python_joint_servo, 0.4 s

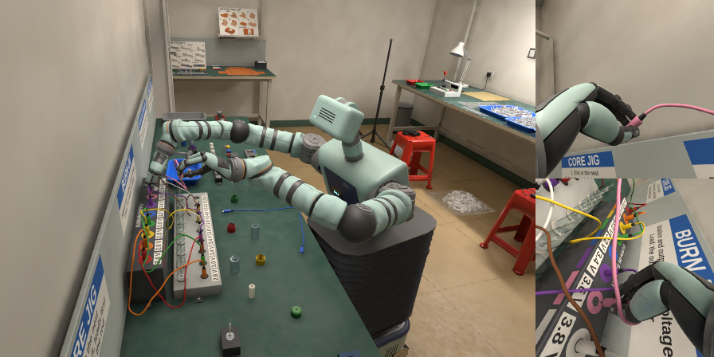R joints 110 62 -67 59 119 -65 -27, 785 -249 159, 38 -16 -91, 52 85 7, 5, tips 13 29 104, 20 47 106, 5 47 105. L joints 118 56 -70 96 27 -79 134, 754 84 353, 89 -26 -37, -44 -35 -83, 7, tips 12 -28 104, 20 -47 105, 5 -47 105. Torso joints 72. Base. Camera 946 884 747, -42 -79 -45, -89 45 5
right.servo_j([1.919, 1.086, -1.176, 1.038, 2.075, -1.138, -0.479])
right.gripper.move(0.005)
right.move_thumb(0.013, 0.029, 0.104)
right.move_index(0.020, 0.047, 0.106)
right.move_middle(0.005, 0.047, 0.105)
left.servo_j([2.057, 0.981, -1.223, 1.672, 0.476, -1.377, 2.340])
left.gripper.move(0.007)
left.move_thumb(0.012, -0.028, 0.104)
left.move_index(0.020, -0.047, 0.105)
left.move_middle(0.005, -0.047, 0.105)
torso.move(0.072)
base.move(0.000, 0.000, 0.000)

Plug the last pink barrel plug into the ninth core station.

right.servo_j([1.867, 1.122, -1.156, 1.112, 2.044, -1.044, -0.488])
right.gripper.move(0.000)
right.move_thumb(0.014, 0.041, 0.100)
right.move_index(0.018, 0.040, 0.103)
right.move_middle(0.005, 0.041, 0.102)
left.servo_j([2.057, 0.981, -1.223, 1.670, 0.476, -1.376, 2.340])
left.gripper.move(0.000)
left.move_thumb(0.012, -0.044, 0.099)
left.move_index(0.019, -0.043, 0.104)
left.move_middle(0.004, -0.036, 0.099)
